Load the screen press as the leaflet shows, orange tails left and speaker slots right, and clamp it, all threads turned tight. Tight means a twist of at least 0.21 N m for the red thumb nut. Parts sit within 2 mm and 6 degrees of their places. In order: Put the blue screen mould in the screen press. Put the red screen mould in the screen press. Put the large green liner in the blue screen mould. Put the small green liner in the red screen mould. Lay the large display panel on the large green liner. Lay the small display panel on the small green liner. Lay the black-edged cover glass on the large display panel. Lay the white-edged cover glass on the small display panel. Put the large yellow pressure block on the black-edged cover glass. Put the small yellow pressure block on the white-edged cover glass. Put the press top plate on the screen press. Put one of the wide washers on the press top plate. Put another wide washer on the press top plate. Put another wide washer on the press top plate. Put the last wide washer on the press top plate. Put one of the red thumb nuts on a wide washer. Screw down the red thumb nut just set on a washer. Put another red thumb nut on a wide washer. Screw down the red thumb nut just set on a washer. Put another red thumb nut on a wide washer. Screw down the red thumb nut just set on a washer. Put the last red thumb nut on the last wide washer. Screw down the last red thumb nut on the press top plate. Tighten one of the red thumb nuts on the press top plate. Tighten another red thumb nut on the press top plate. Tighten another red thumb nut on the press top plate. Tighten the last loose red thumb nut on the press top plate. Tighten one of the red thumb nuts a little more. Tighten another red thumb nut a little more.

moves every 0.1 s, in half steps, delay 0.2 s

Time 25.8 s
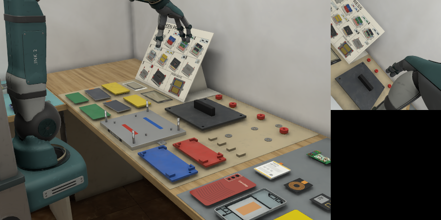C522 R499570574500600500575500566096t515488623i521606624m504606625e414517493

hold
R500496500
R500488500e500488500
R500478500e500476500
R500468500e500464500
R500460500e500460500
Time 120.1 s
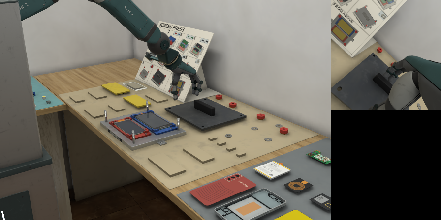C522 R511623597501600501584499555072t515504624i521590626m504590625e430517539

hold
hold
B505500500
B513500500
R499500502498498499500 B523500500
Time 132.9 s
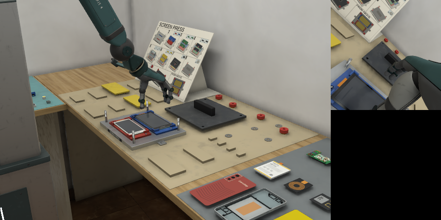C522 R485623579501600501585499552082t515498625i521595626m504595625e419497534

R528498520
R512498507
hold
R500500500
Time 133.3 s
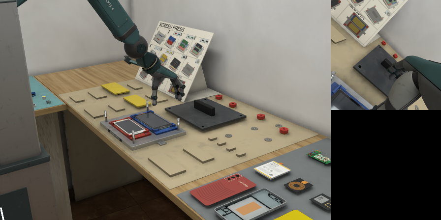C522 R494623585501600501585499552082t515498625i521595626m504595625e422503537

hold
hold
B504500500
B513500500
B522500500
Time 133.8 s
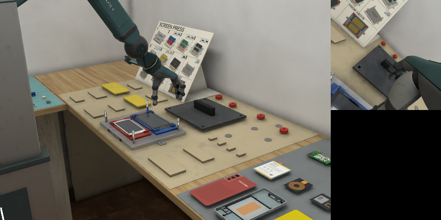C522 R494623585501600501585499552082t515498625i521595626m504595625e423503537

B531500500
B539500500
B546500500
B553500500
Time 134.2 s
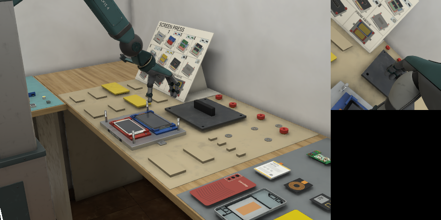C522 R488623594501600501585499552082t515498625i521595626m504595625e418503544

B559500500
B563500500
B566500500
B568500500
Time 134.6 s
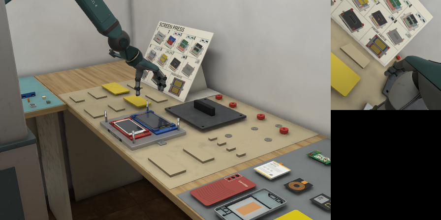C522 R475623615501600501585498552082t515498625i521595626m504595625e406503563

B569500499
B569500499
B567500500
B563500500
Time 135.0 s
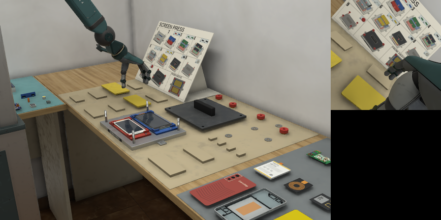C522 R459623640501600501585498552082t515498625i521595626m504595625e390503588

B559500500
B555500500
B549500500
B541500500
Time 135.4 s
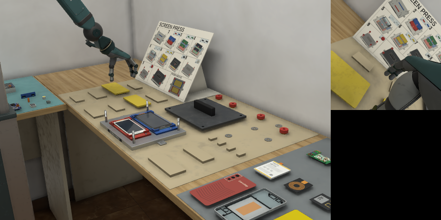C522 R445623663501600501585498552082t515498625i521595626m504595625e376503612

R501500498 B533500500
B525500500
B516500500
hold
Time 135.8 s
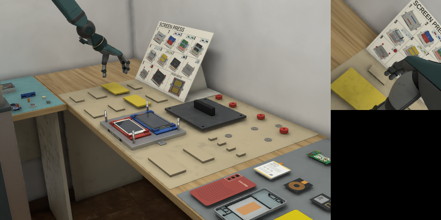C522 R436623677501600501585499552082t515498625i521595626m504595625e366503628

hold
hold
hold
hold
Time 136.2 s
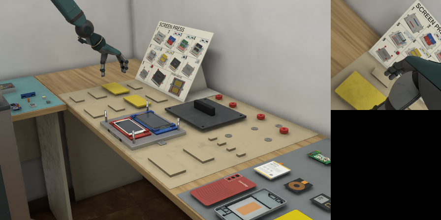C522 R435623679501600501585498552082t515498625i521595626m504595625e364503631

hold
hold
hold
R500526500
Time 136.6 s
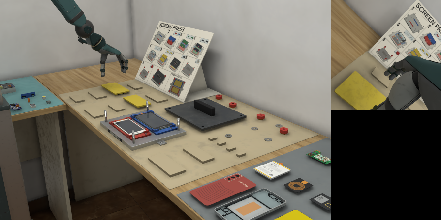C522 R435623680501600501585498552082t515498625i521595626m504595625e364503631

R503552499
R504562498
R501562498
R501552498
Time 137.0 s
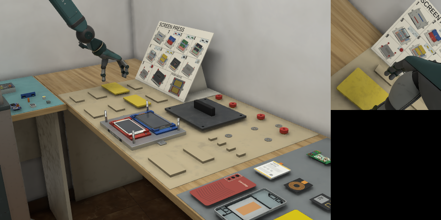C522 R435630680501600501585499552082t515498625i521595626m504595625e366507633

R500536500
R500518500
R500506500
hold
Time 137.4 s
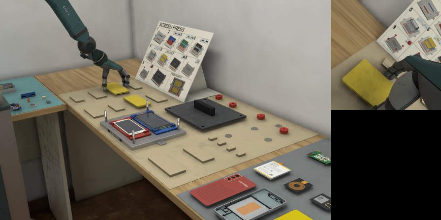C522 R435640679501600501585499552082t515498625i521595626m504595625e370515635

Rt500504500i500496500m500495500
hold
Rt500504500i500496500m500495500
Rt500503500i500496500m500495500
Rt500503500m500495500
